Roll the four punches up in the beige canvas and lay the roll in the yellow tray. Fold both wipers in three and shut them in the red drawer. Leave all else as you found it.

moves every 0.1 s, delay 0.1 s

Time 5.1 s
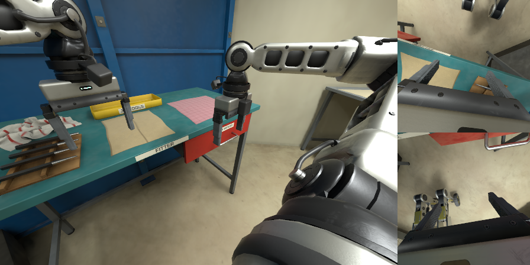C532 R523560338500600500572500569110e589508310 L443546316500600500428500431110e424504248 E456531

hold
E510501
E535503
E569506
E601509
E621510
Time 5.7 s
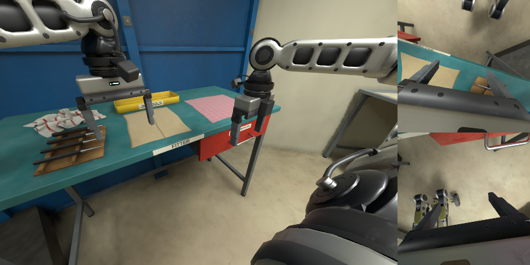C533 R541560333500600500583500556110e602508294 L459546324500600500417500444110e429504260 E465532

E624511
E609509
E577507
hold
hold
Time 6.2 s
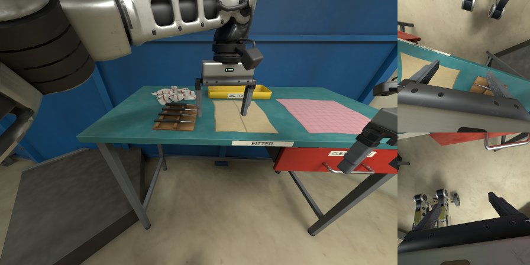C536 R591559293500600500600500503110e622507228 L517545330500600500400500497110e457503292 E498535

hold
hold
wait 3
R500499500 L500499500
R500495500e500495500 L500495500e500495500
R500489500e500489500 L500489500e500489500
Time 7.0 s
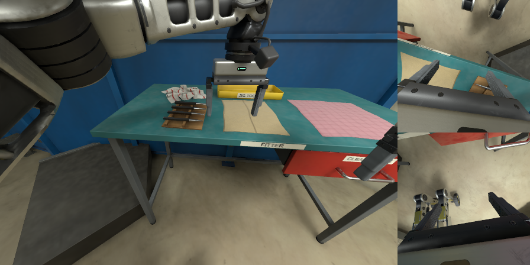C536 R593559290500600500600500499110e622507223 L521545330500600500400500501110e460503294 E500535

R500484500e500483500 L500484500e500483500
R500480500e500480500 L500480500e500480500
R500475500e500477500 L500475500e501478499
R500474500e499477500 L500474500e502477499
R500477500e500478500 L500477500e501478499
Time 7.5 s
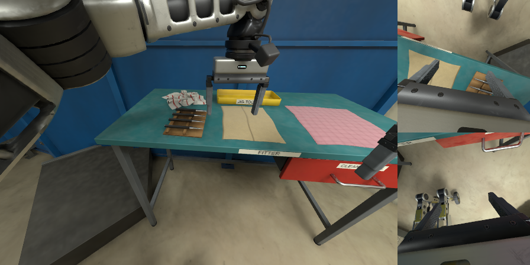C536 R594557290500600500600500499110e621508223 L521543330500600500400500501110e460503294 E500535

R500479500e500479500 L500479500e500479500
R500479500e500479500 L500479500e500479500
R500479500e500479500 L500479500e500479500
R500478500e500479500 L500478500e500479500
R500480500e500479500 L500480500e499479500
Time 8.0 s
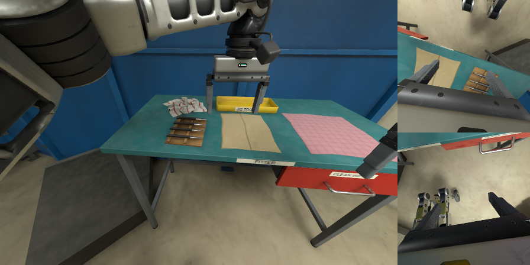C536 R594557290500600500600500499110e621507223 L521543330500600500400500501110e460503293 E500535

R500480500e500479500 L500480500e499479500
R500479500e500479500 L500479500e500479500
R500478500e500479500 L500478500e500479500
R500479500e500479500 L500479500e500479500
R500480500e500480500 L500480500e499479500
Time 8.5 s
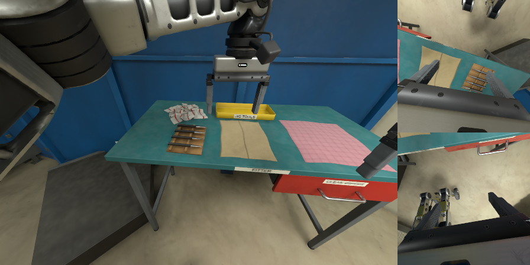C536 R594557290500600500600500499110e621507223 L521543330500600500400500501110e460503293 E500535

R500480500e500480500 L500480500e500480500
R500480500e500480500 L500480500e500480500
R500480500e500480500 L500480500e500480500
R500480500e500480500 L500480500e500480500
R500482500e500481500 L500482500e499481501
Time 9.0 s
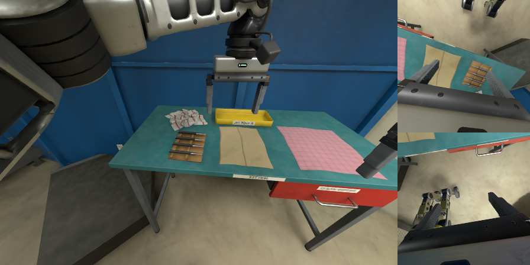C536 R594557290500600500600500499110e621507223 L521543330500600500400500501110e460503293 E500535

R500486500e501482500 L500486500e498482502
R500492500e501488500 L500492500e498488502
hold
R500500500
hold
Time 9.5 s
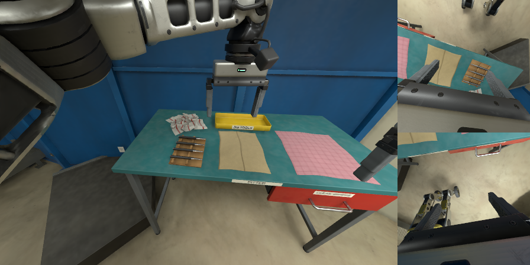C536 R594559290500600500600500499110e622507223 L521545330500600500400500501110e460503294 E500535

hold
hold
E500505
E500525
E500553
E500574
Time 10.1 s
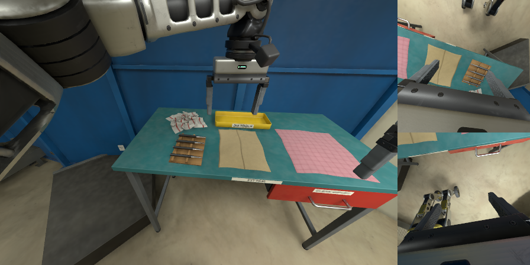C537 R594558290500600500600500499110e622506223 L521544330500600500400500501110e460502294 E500537

E500573
E500551
hold
hold
hold
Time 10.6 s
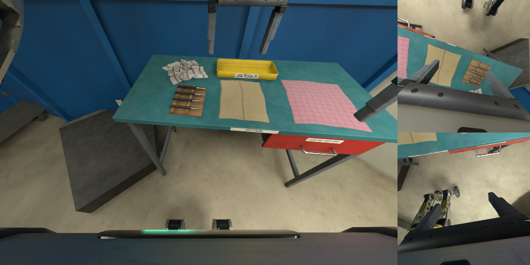C555 R594552293500600500600500499110e622500226 L521538333500600500400500501110e460495297 E500554

hold
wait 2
B500500499
B500500492
B500500480
B500500464
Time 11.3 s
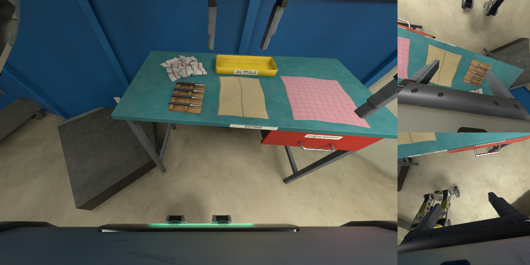C556 R594551293500600500600500499110e622499227 L521537333500600500400500501110e459495297 E500555

R501500499 B500500451
L501500500 B500500440
L501500500 B500500432
B500500428
L501500499 B500500427
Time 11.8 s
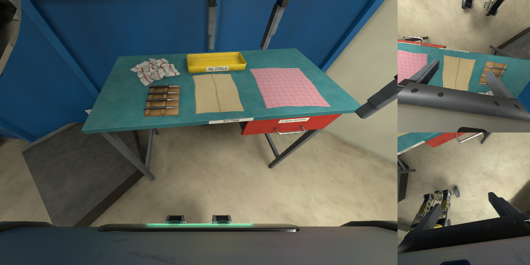C556 R594551293500600500600500499110e621500229 L522537333500600500400500501110e458495296 E500555

R500500499 B500500429
B500500434
B500500443
B500500454
L499500501 B500500467
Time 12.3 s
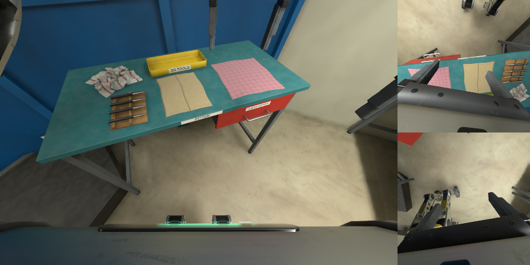C556 R594551292500600500600500499110e621500228 L522537333500600500400500501110e459495297 E500555

R499500501 B500500482
L498500501 B503500495
R499499502 B512500500
B524500501
B537500500
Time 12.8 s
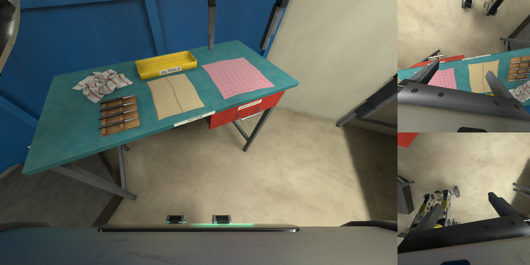C556 R594551293500600501600500499110e622500226 L521537333500600500400500501110e460495297 E500555

B548500499
R500501501 B557500499
B562500499
B565500500
B564500499
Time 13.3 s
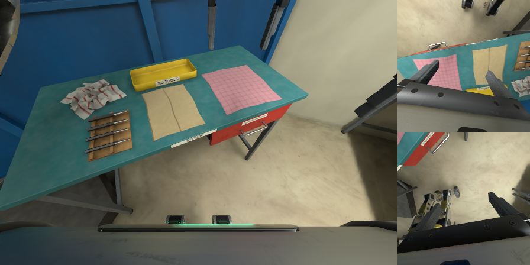C556 R594551293500600500600500499110e622499223 L521537333500600500400500501110e460495294 E500555

B561500499
B555500499
B546500500
B536500500
B524500500
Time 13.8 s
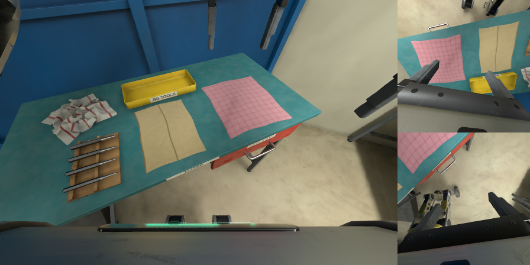C556 R594551293500600500600500499110e622499224 L521538333500600500400500501110e460495295 E500555

B511500500
B502500507
B499500520
B499500536
R499500502 L498500502 B500500551
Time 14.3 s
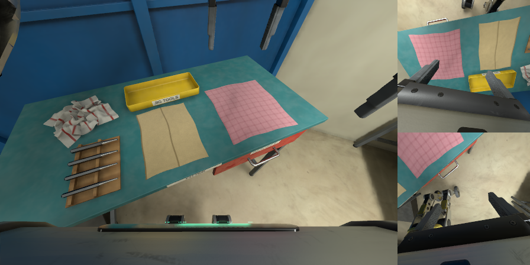C556 R594551293500600500600500499110e621499225 L521537333500600500400500501110e461495298 E500555

L498500501 B501500562
R499500501 B501500569
B500500570
B500500568
B500500561
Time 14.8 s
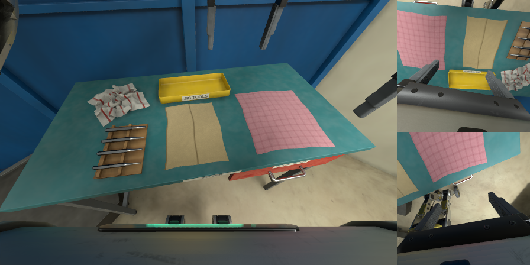C556 R593551293500600500600500499110e622499223 L521537333500600500400500501110e461495298 E500555

B500500550
B500500536
R501500499 B500500520
hold
R501500499 L502500499
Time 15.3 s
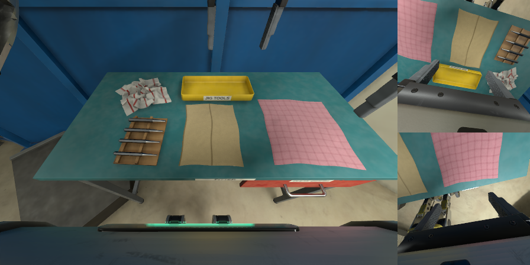C556 R594551293500600500600500499110e622499226 L521537333500600500400500501110e460495297 E500555

hold
hold
hold
L493504500500497500497
L486508500500493500493
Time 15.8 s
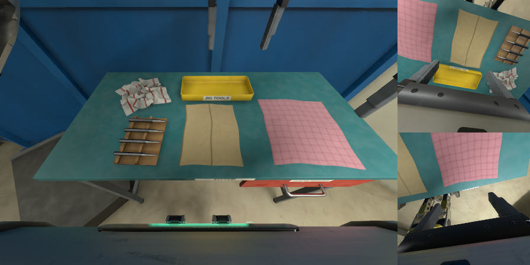C556 R594551293500600500600500499110e622499226 L521538333500600500400500501110e460495297 E500555

L480511501500491500500
L478512501500490500489
L476513501500488500500
L474514500500487500495
L472515500500487500500
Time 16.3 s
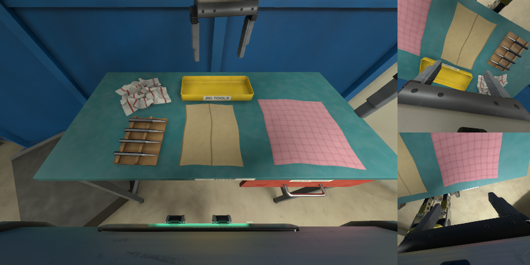C556 R594551293500600500600500499110e622499226 L510544333500600500402500482094e448495299 E500555

L471516501499486500494
L469517501499485500500
L468518501500485500494
L467519501500485500500e470501495
L466519501500484500494
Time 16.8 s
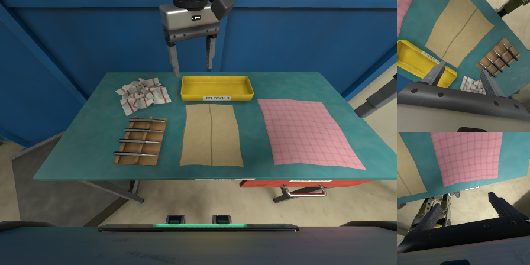C556 R594551293500600500600500499110e622499226 L494553334500600500410501456082e432497300 E500555

L465518501500483500500
L465519501500483500494
L464520501499483500500
L464520500499483501494
L465519501500483501500
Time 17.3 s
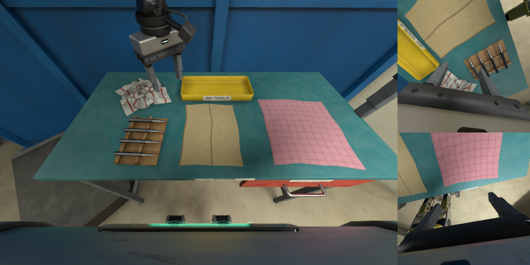C556 R594551293500600500600500499110e622499226 L475563334501600500428500431064e416500296 E500555

L465519501500483500494
L465519501500484500500e476506488
L466520501500484500494e478506488
L468520501500484500500e480507489
L469521500500484500495
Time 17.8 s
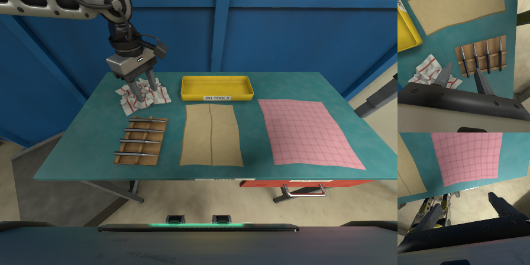C556 R594551293500600500600500499110e622499226 L457574335501600500453500412052e403504291 E500555

L472522501500485501500
L476523500500486501496
L480524501500487500500
L484526500500487500496
L490526500500488500500
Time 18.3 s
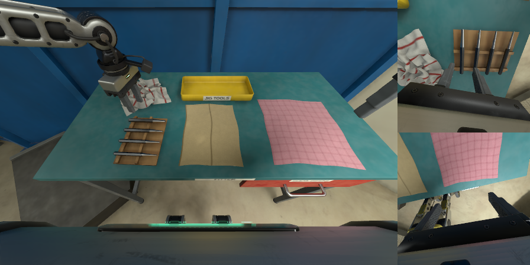C556 R594552293500600500600500499110e622499226 L443586335500600500477500403039e395510287 E500555

L495525500500489500497
L498522501500491500500
L499519500500492500500
L500511500
hold
